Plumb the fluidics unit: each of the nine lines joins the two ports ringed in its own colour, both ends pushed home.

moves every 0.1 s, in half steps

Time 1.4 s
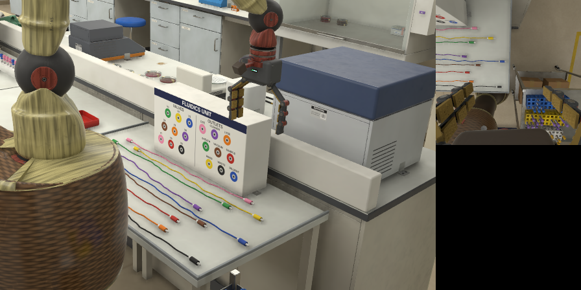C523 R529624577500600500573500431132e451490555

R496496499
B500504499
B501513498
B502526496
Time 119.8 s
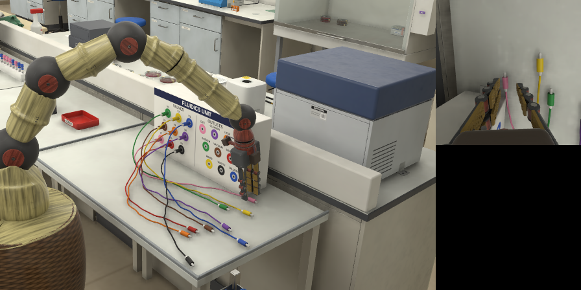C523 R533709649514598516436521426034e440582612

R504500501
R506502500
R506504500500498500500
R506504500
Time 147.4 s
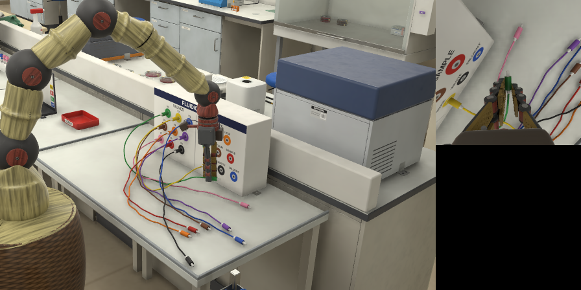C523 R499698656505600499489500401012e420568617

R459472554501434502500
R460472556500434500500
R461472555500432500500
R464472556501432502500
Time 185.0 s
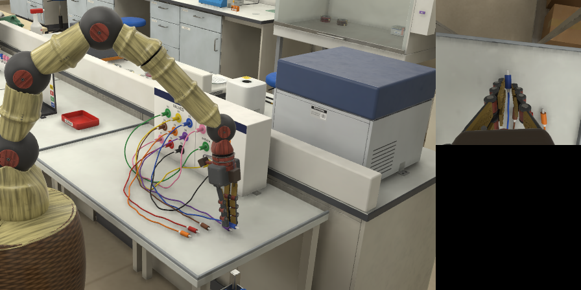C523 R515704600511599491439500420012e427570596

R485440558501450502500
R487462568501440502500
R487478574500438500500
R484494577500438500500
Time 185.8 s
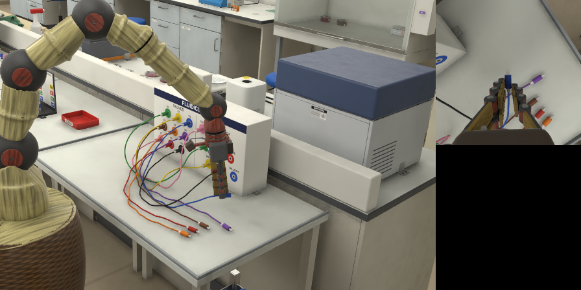C523 R510699629513599502521499402012e421566605

R486506578502436499500
R486504578502436499500
R491504579501440502500
R498506581500454500500
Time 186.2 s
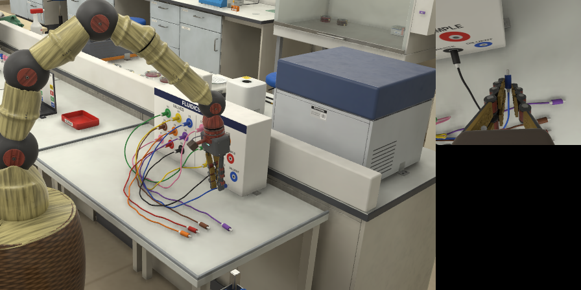C523 R508701646511599507560499420012e422568610

R506504580502468499500
R510502562502484499500
R513498538502494499500
R508496516
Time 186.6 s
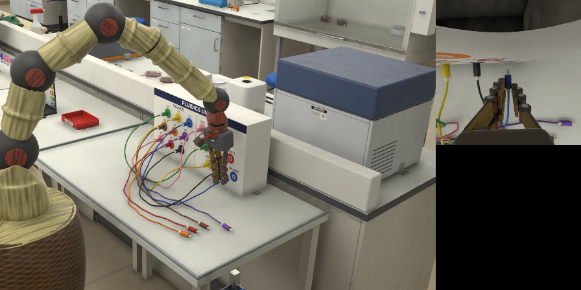C523 R510702657510599509568499427012e426571616

hold
hold
hold
hold
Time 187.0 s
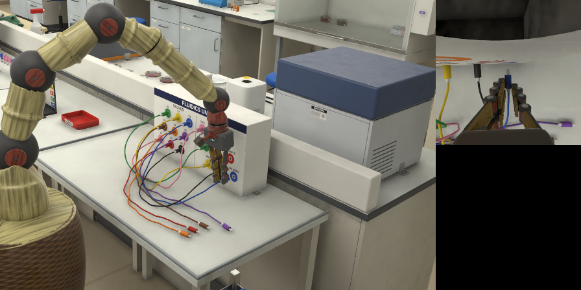C523 R510702657510599509568500427012e426571616

R503498501
R506496504500498500500
R509496508
R509496508
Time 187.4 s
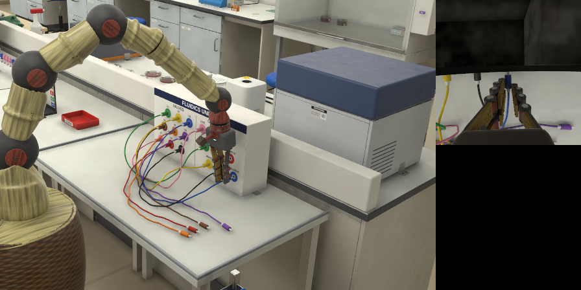C523 R512702658510599509569500427012e427572617

R506496506
R504496505
R504496505
R504496507
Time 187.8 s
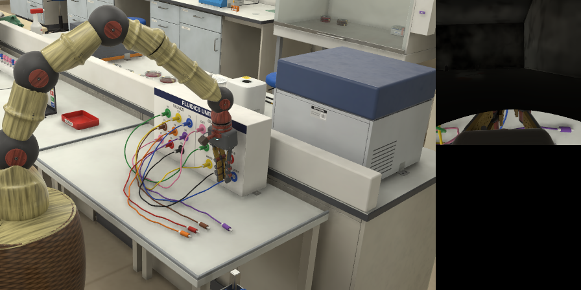C523 R513702660510599509569500428012e428573618

R506496506501500497500
R509496508
R509494508
R509494509
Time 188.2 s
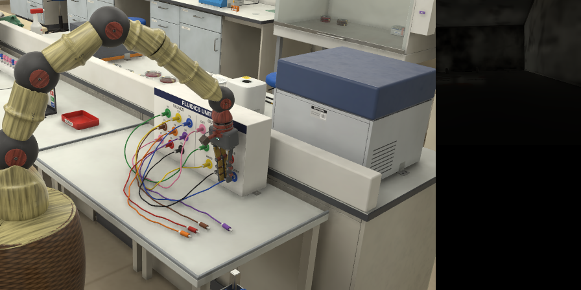C523 R514702660510599509569500428012e429574618

R511494509
R512494511503500497500
hold
R506496504501500497500
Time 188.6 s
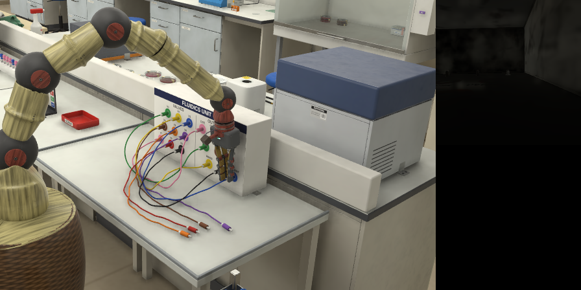C523 R515702661510599509569500428012e430575619

R499496498
R497496497
R497496497500500500500
hold
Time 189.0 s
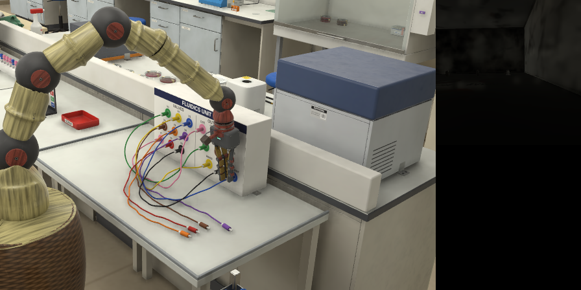C523 R515702661510599510569500428012e429574619

hold
R497498497500502500512
hold
hold
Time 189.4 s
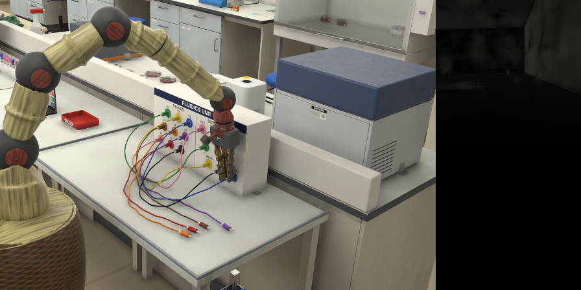C523 R515702661510599510569500427012e429574619

hold
hold
hold
R497492499
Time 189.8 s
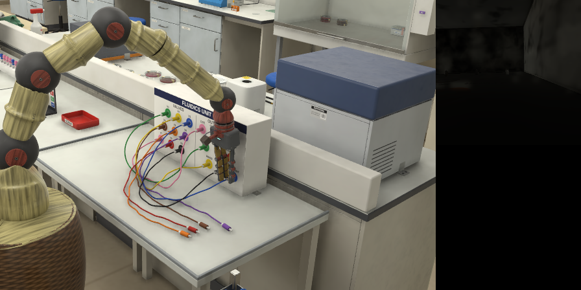C523 R515702661510599509569500427024e429574618

R494482494
R488470483500502500500
R477458457500512500500
R470454434500528500500
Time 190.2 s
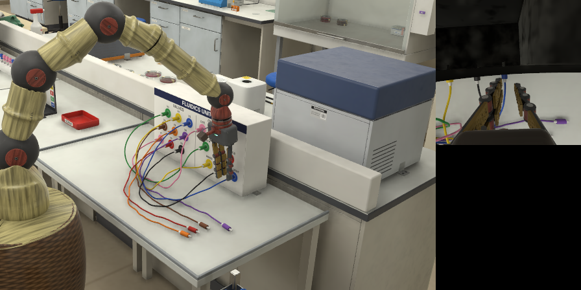C523 R512696655511599509564500423024e425571616

R469464426498546501500
R473478431497560503500
R476488434497566505500
R477490436499568504500
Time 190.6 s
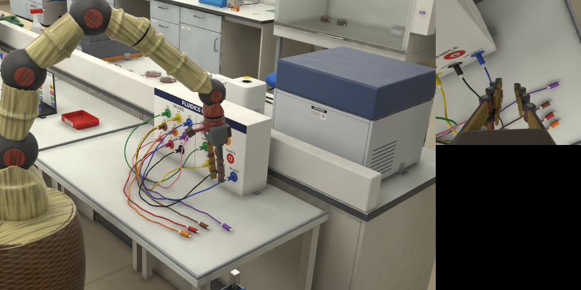C523 R507692641511599503528500404024e418565610

R473492433499568504500
R473490433499568504500
R476492434499568504500
R477494436499566504500
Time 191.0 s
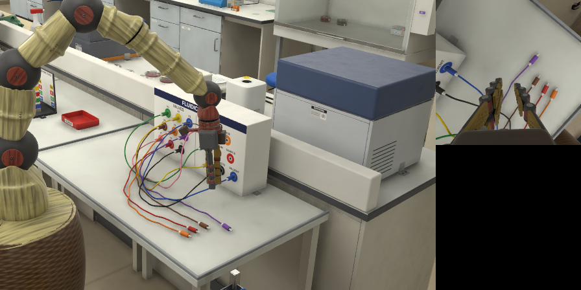C523 R502691627509600499480501402024e414562605

R477502436499566504500
R477510436501568502533
R477524442501568502500
R479538450501564502500
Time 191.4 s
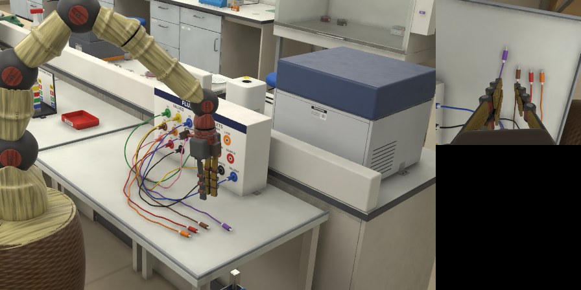C523 R498695615506600496437501422024e413561601

R483558461501554504500
R488570470501542502500
R492560484500524500500
R494540494
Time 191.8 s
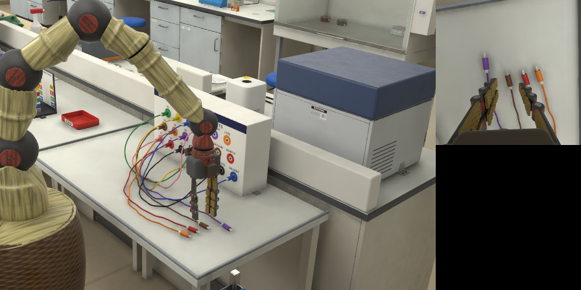C523 R497708610503600496420500441049e420566600

R495516497
hold
hold
hold
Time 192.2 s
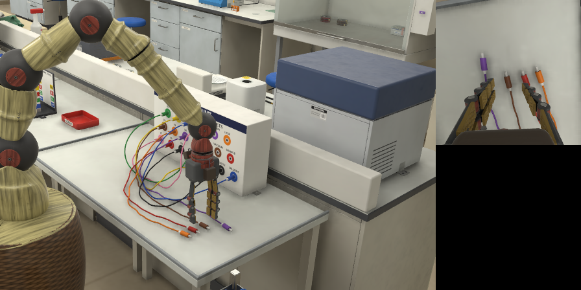C523 R496709610503600496420500440057e421567600

hold
hold
R499496503
hold
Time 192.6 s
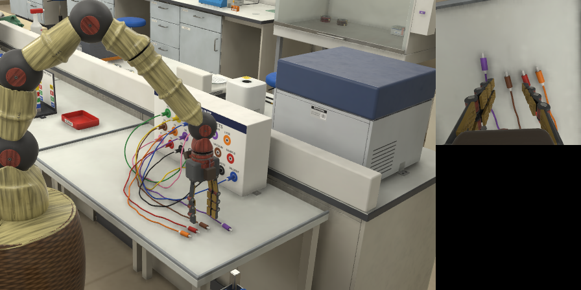C523 R497709610503600495420500440057e421567600

hold
hold
R496498499500494500467
R494500500500488500500
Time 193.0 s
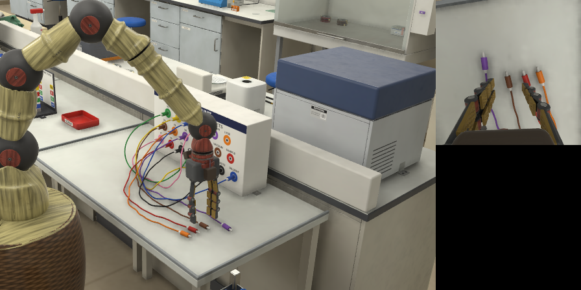C523 R496709610503600496421500438057e421567600

R494500500500486500500
R494500502500486500500
R496500501500486500500
R494502500500486500500
